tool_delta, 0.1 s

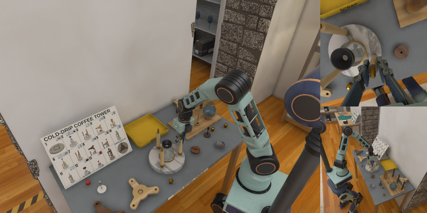R 108 946 880, -5 100 8, 83 -1 56, 21. Base. Camera 1846, 0 62 78, 100 1 0

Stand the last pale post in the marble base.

R500500503500500500490 B500500500
